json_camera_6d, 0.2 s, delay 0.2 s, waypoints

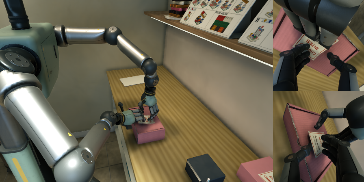R 15 155 977, 62 11 78, 68 -58 -45, 23, tips 0 -23 145, 23 16 147, 0 17 147, -23 16 146. L 61 135 1025, -7 84 54, -77 -39 51, 47, tips 0 33 145, 23 -32 147, 0 -32 146, -23 -31 146. Base. Camera 730, 0 -86 -50
{"right": {"position": [0.015, 0.155, 0.977], "rotation": [-0.402, -0.806, 0.434, 0.676, -0.581, -0.454], "gripper": 0.023, "thumb": [0.000, -0.023, 0.145], "index": [0.023, 0.016, 0.147], "middle": [0.000, 0.017, 0.147], "ring": [-0.023, 0.016, 0.146]}, "left": {"position": [0.061, 0.135, 1.025], "rotation": [-0.638, 0.381, -0.669, -0.767, -0.395, 0.507], "gripper": 0.047, "thumb": [0.000, 0.033, 0.145], "index": [0.023, -0.032, 0.147], "middle": [0.000, -0.032, 0.146], "ring": [-0.023, -0.031, 0.146]}, "base": [0.000, 0.000, 0.000]}

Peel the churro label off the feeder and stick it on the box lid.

{"right": {"position": [0.009, 0.155, 0.975], "rotation": [-0.403, -0.807, 0.432, 0.677, -0.580, -0.452], "gripper": 0.025, "thumb": [0.000, -0.025, 0.145], "index": [0.023, 0.016, 0.147], "middle": [0.000, 0.018, 0.147], "ring": [-0.023, 0.017, 0.147]}, "left": {"position": [0.059, 0.139, 1.029], "rotation": [-0.650, 0.378, -0.659, -0.756, -0.409, 0.512], "gripper": 0.048, "thumb": [0.000, 0.034, 0.145], "index": [0.023, -0.037, 0.148], "middle": [0.000, -0.033, 0.147], "ring": [-0.023, -0.035, 0.147]}, "base": [0.000, 0.000, 0.000]}
